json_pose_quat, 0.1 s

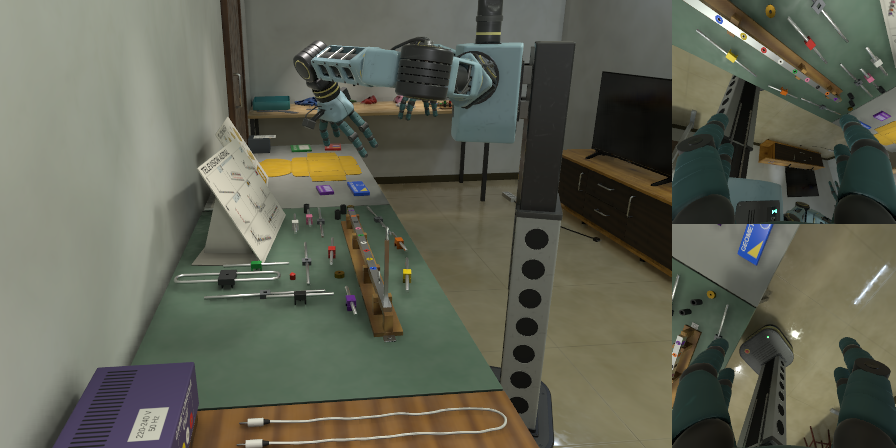R 292 -408 310, 0 0 -100, -57 -82 0, 112, tips 19 -66 131, 19 66 131, -19 66 131, -19 -66 131. L 342 249 332, -22 -45 -86, 86 -51 6, 112, tips 19 66 131, 19 -66 131, -19 -66 131, -19 66 131. Base. Camera -39 1504 579, 30 -90 -33, -95 -31 -1
{"right": {"position": [0.292, -0.408, 0.310], "rotation": [0.002, -0.955, 0.297, -0.001], "gripper": 0.112, "thumb": [0.019, -0.066, 0.131], "index": [0.019, 0.066, 0.131], "middle": [-0.019, 0.066, 0.131], "ring": [-0.019, -0.066, 0.131]}, "left": {"position": [0.342, 0.249, 0.332], "rotation": [0.152, 0.844, 0.469, -0.212], "gripper": 0.112, "thumb": [0.019, 0.066, 0.131], "index": [0.019, -0.066, 0.131], "middle": [-0.019, -0.066, 0.131], "ring": [-0.019, 0.066, 0.131]}, "base": [0.000, 0.000, 0.000]}

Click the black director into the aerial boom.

{"right": {"position": [0.292, -0.408, 0.311]}, "left": {"position": [0.344, 0.283, 0.331], "rotation": [0.091, 0.876, 0.445, -0.164]}}
